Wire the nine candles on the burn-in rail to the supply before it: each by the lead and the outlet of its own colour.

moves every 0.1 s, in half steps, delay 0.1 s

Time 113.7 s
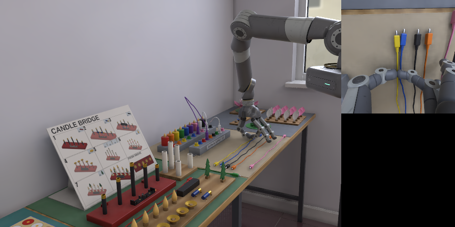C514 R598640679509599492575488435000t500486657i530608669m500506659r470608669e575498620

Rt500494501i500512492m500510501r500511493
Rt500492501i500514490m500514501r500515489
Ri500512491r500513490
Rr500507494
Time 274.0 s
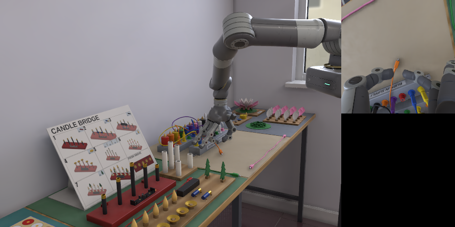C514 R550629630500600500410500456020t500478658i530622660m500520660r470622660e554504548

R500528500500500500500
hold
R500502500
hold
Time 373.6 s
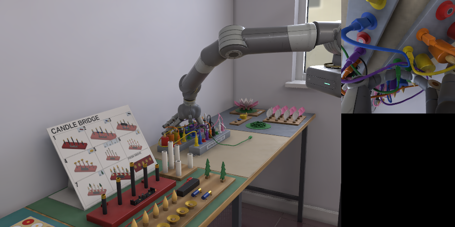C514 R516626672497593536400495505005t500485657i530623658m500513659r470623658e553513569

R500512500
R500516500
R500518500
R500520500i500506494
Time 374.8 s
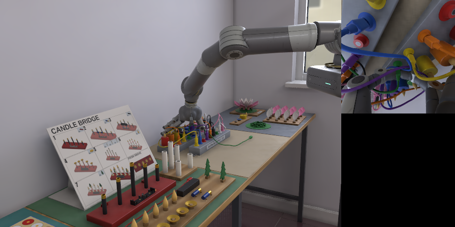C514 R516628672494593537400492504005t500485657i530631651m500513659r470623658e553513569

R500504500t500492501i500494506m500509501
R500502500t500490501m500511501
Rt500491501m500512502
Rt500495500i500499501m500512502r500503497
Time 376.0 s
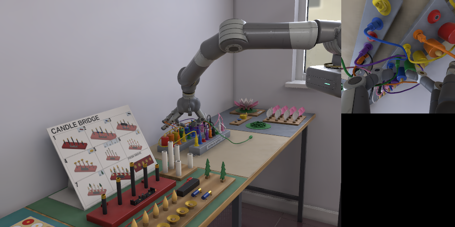C514 R516615669501594534400500505027t500477658i530625657m500528662r470623659e553506566

R500432500481502458500m500495499
R502418500482504460500
R508402501486506465500
R515390505490504478500i500500499
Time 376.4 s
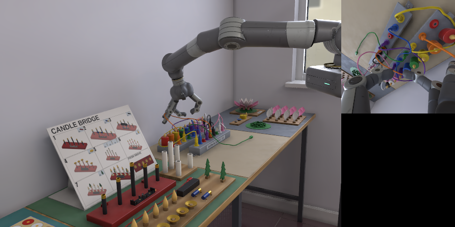C514 R517599668529593521404528504020t500478658i530624657m500521661r470623659e555505579

R525382508
R535406508496488499500i500502498e509422471
R543448507495468505500i500506494
R547478510494456509500i500510490
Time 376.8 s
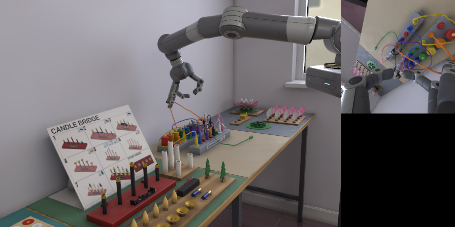C514 R522577669537591518407538500019t500478658i530618663m500520661r470623659e557493582

R555492513492450509500i500507492
R559500512493450507500i500508491
R561506512493450507500i500508491
R561512512491448507500i500506494
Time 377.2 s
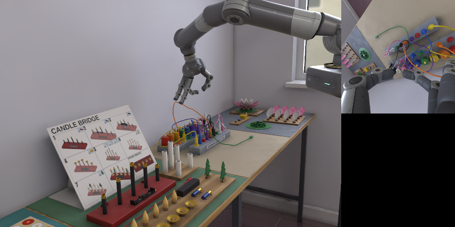C514 R534575672524594524412532465019t500478658i530621660m500520661r470623659e558481570

R563516513489446504500i500505495
R562518515489446502500i500504496
R562520515489444502500
R563522513490442500500e536450551
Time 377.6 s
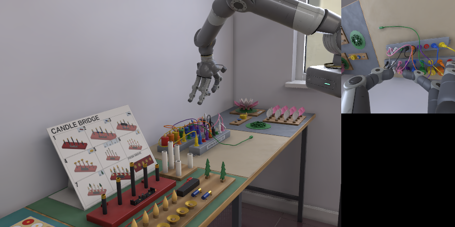C514 R547578675511596524433525430019t500478658i530623659m500520661r470623659e563470572

R564524515488442500500i500504496
R566528517488440498500
R568532518488436498500
R566536515487434496500
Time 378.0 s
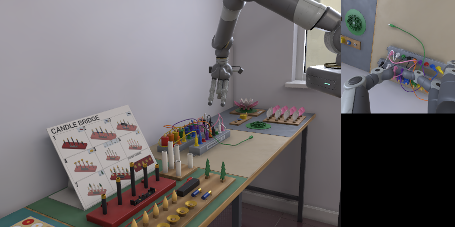C514 R561584678501598518470518406019t500478658i530623659m500520661r470623659e571460585

R566538515487434494500
R565544513489432494500
R563548513491432494500
R563552513491432494500
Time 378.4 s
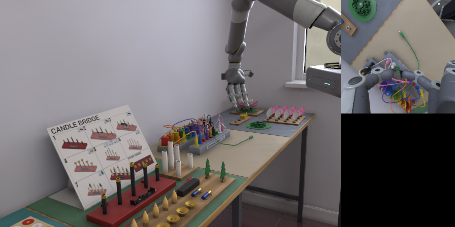C514 R576593681499600508521508403019t500478658i530623659m500520661r470623659e579460600

R558558514491432494500
R553560513491434494500
R547556508493440495500
R537546506495452495500
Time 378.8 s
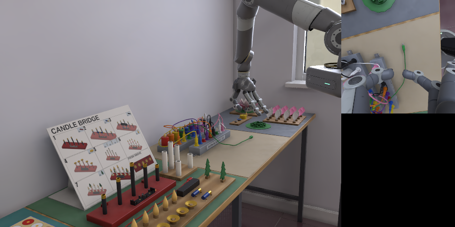C514 R589606684501600500567500426019t500478658i530623659m500520661r470623659e584466614

R524530504497470495500
R512514502498484498500e510506514
R504504499e509498508
Re502498500
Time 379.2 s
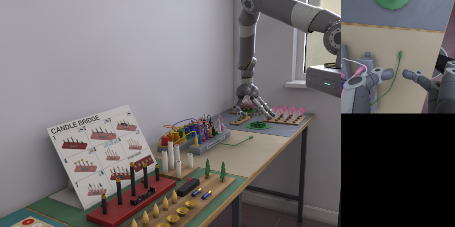C514 R595613685504600498584496446019t500478658i530623659m500520661r470623659e587471620

hold
hold
R506516501500504500500
R512536502500508500500
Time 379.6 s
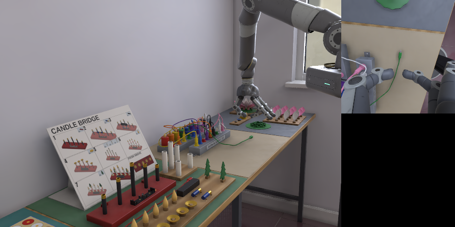C514 R595613685504600498584496447019t500478658i530623659m500520661r470623659e587470620

R518558501500512500500
R520570499502516502500
R516570499502512502500
R512560500500506500500
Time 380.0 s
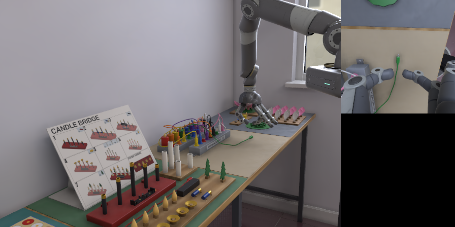C514 R598625685503600498579496439019t500478658i530623659m500520661r470623659e587478626

R504546499
R500530500
R500512500502500500500
hold
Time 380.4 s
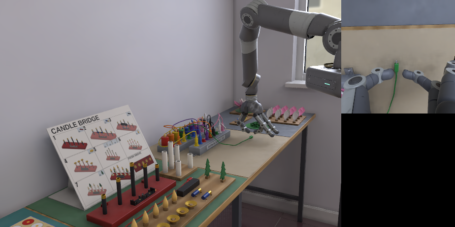C514 R600635685503600497578496437019t500478658i530623659m500520661r470623659e588487629

R500498500
R500500500
hold
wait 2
R496516499500496500500t500505500i500502498m500494500r500502498
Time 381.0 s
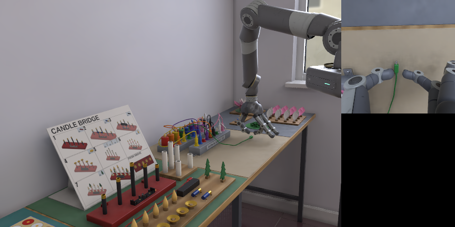C514 R600636685503600498578496437019t500478658i530623659m500520661r470623659e588487629

R494530497500492500500
R496530497500494500500
R498520500t500504500m500494500
R500510500t500498500m500494500
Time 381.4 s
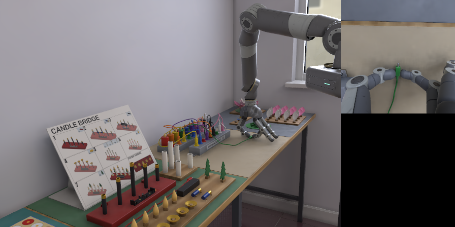C514 R599641685503600498580496440010t500482658i530621660m500515661r470622659e587491630

Rt500499499m500497498r500502498
Rt500501498i500500499m500495496r500499500
Rt500504498i500496503m500493495r500495504
R500498500i500493506m500494496r500493505
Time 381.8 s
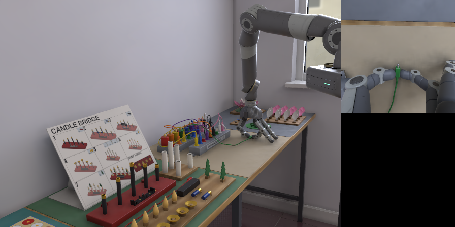C514 R599642685503600498580496440008t500482657i530619662m500513660r470619662e587491631

R500490500t500504499i500494505m500493497r500494505
R500474500500502498500i500495504r500495503
R500458500501504494500i500495503r500497502
R491442505502506490500
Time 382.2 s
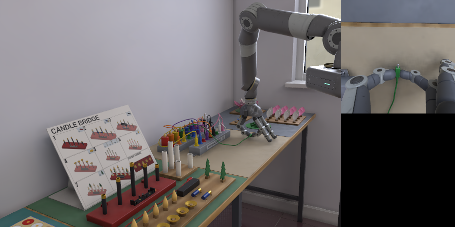C514 R599638685504600498579495439007t500482657i530611668m500513660r470609669e587490630

R480436513500508486500i500498501r500494503
R454452531501510484500i500495503r500495503
R431476547501510482500i500494504
R420492555501508482500r500495503
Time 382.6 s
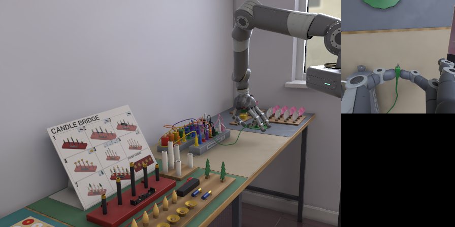C514 R592626690514599498574488434007t500482657i530606671m500513660r470605672e579487621

R420500553501508484500
R434508544500508488500i500499500r500497501
R450516532502506490500
R469522517r500499500
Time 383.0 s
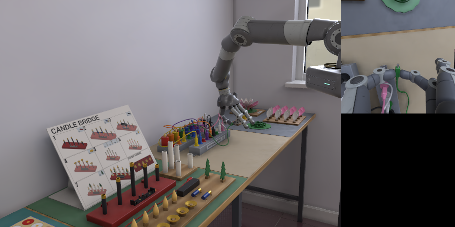C514 R577627700526597497568479430007t500482657i530602674m500513660r470600674e576504621

R483524505i500497501r500496502
R494516501
Ri500496502r500496502
Ri500496502
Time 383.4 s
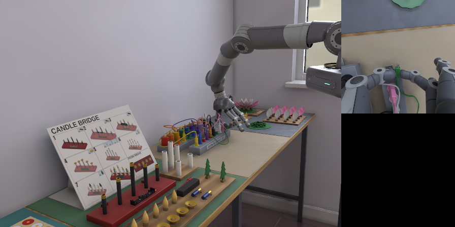C514 R573631702527596497568479429007t500482657i530599674m500513660r470597676e577511623

hold
hold
R500508500503500496500
R500518500507498493500i500498500r500499500
R500524498508496491500
